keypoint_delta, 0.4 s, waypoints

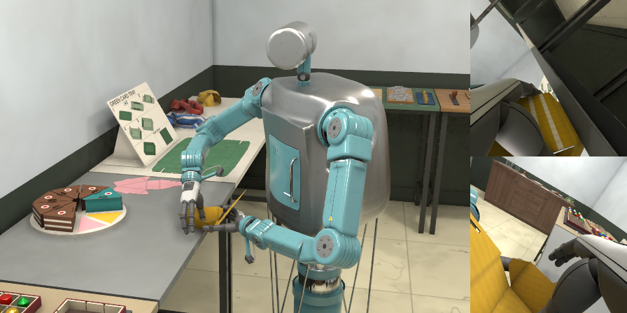R -119 772 1661, 19 94 -28, -30 -22 -93, 96, tips 15 -8 122, 21 106 124, 4 106 125. L -78 773 1705, -97 5 25, -25 3 -97, 96, tips 15 10 121, 21 -106 121, 4 -113 119. Base. Camera 1598, 0 31 95, 100 0 0

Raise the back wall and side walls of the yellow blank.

R491503504498500493501499502t499501500i500501500m500500500 L489500502505500517496501483t500484504i499518506m500514505 B500500500
